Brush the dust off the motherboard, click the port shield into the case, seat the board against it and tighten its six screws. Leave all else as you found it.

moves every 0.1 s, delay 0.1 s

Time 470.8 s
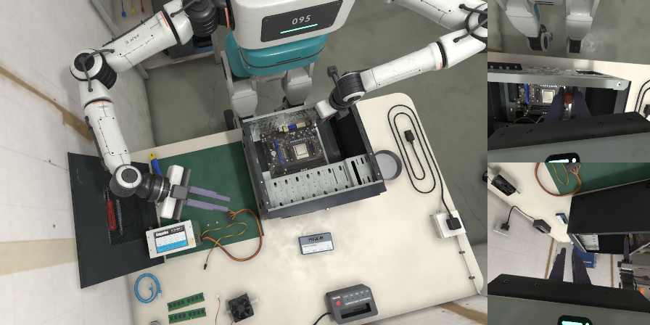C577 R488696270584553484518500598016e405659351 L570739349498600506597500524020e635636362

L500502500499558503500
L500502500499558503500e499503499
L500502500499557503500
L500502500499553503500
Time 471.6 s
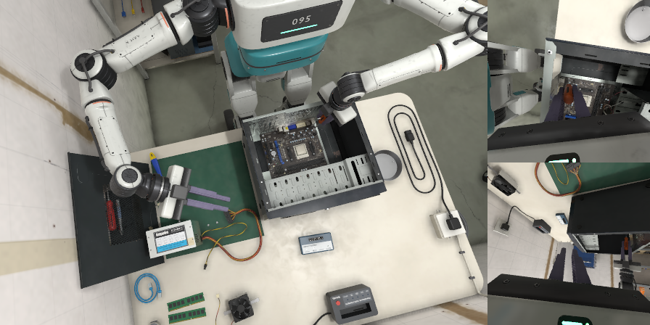C577 R488696270584553484518500598016e405660351 L570739349498600507552506415020e636639363

L500499500499499500500
L500497500499494500500
L500497500500475499500e499494501
L500499500501454497500
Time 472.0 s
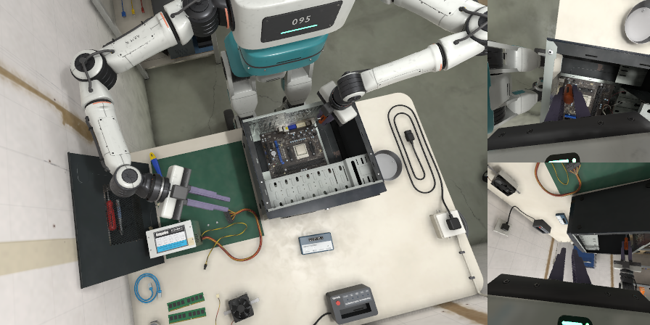C577 R488696270584553485518500598016e405660351 L570738349498600506559506420020e636638363

L500500500501444497500
L501500500501443497500e497496500
L501500500501443497500
L500500500501443497500e497494500
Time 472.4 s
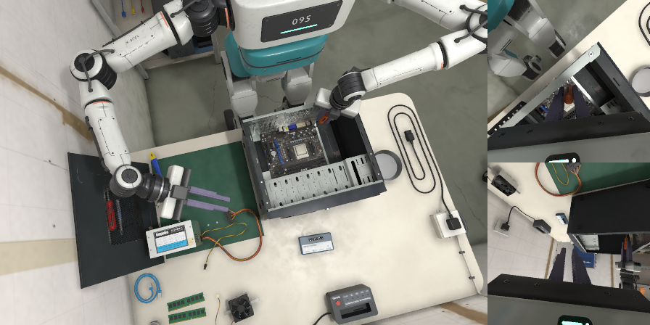C577 R488696270584553484518500598016e405660351 L570738349498600505599502490020e635636363

L500500500501442497500
L500499500501442497500
L501500500501443497500e497495500
L501500500501443497500
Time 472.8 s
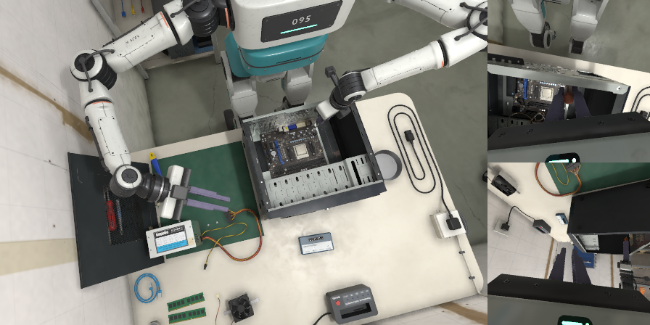C577 R488696270584553485518500598016e405660351 L570738349498600505571497570020e634634363

L500500500501442497500
L500500500501442497500e497494500
L500500500501443496500
L500499501501443496500
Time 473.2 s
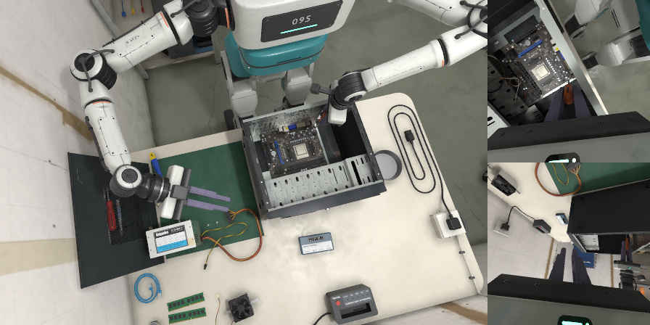C577 R488696270584553484518500598016e405660351 L570738349498600506492494599020e633631362

L500499501501443497500e494493500
L500500500501442497500
L499500500501442497500
L499500500501443496500e494492499
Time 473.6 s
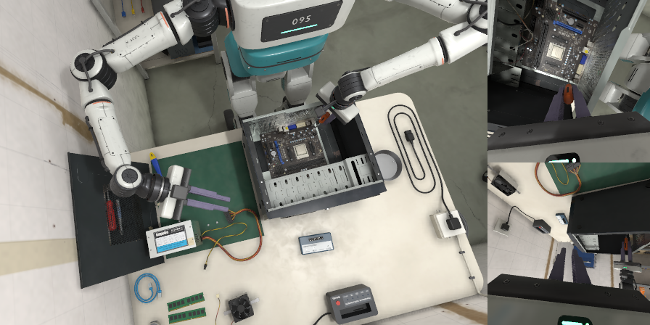C577 R488696270584553484518500598016e405660351 L570738349498600506418495557020e631629363

L500500501501443496500
L500500500501443496500
L500500500501443496500e493489500
L499500500500442497500e499498500
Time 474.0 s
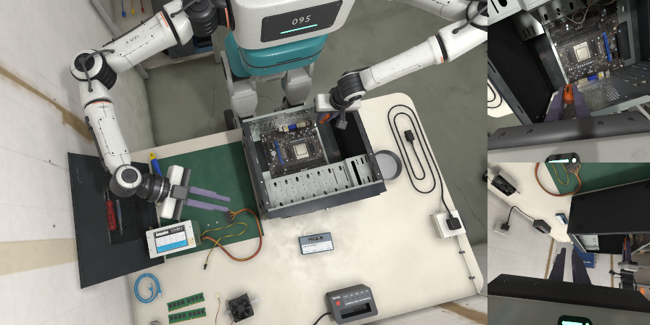C577 R488696270583553484518500598016e405660351 L570738350499600506407501464020e628625362

L499500500500442496500
L500500500501443497500
L500500499501443497500
L500501500501446497500
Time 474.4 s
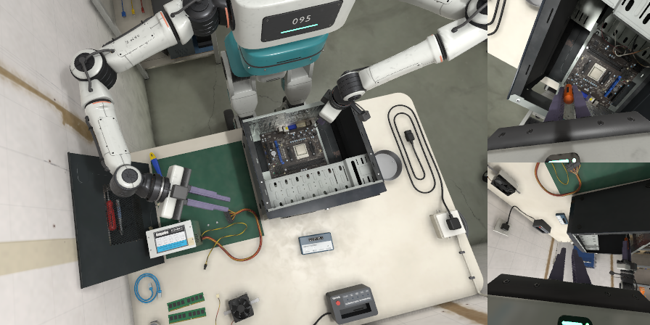C577 R488696270584553484518500598016e405659351 L570738350498600506458504409020e627624362

L500501500501467498500
L500500500501489499500
L500500500500498500500
L500500500
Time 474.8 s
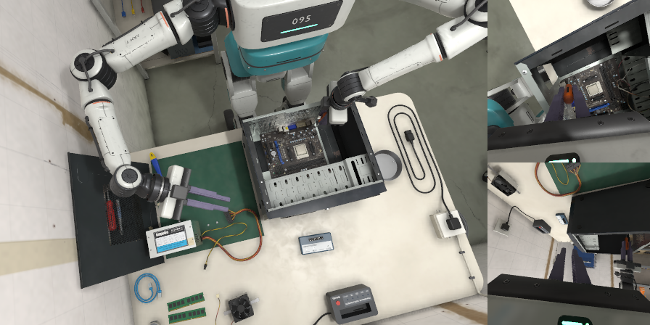C577 R488696270584553484518500598016e405659351 L570738349498600506498506400020e626623362

hold
L500500500500504500500
L500501500500525501500
L500503500499547503500
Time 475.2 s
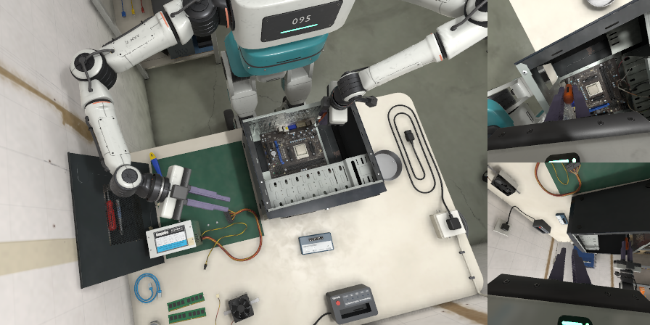C577 R488696270584553484518500598016e405659351 L570738350498600506490506401020e627624362

L500502500499556503500
L500502500499557503500e504507499
L501502500499558504500
L501502500499558504500
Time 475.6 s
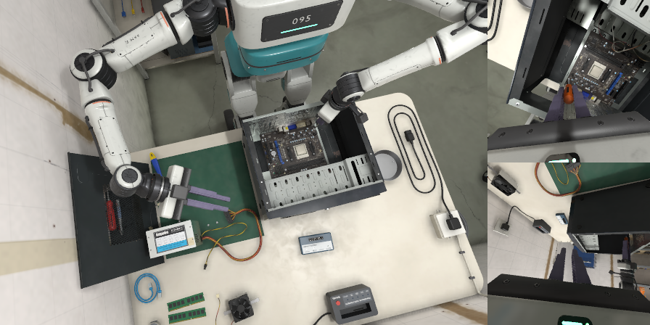C577 R488696270584553484518500598016e405660351 L570739350499600506419503441020e630628362

L501502500499558504500e504507500
L501502500499558504500
L500502500499558504500
L500502500499558504500e504506500
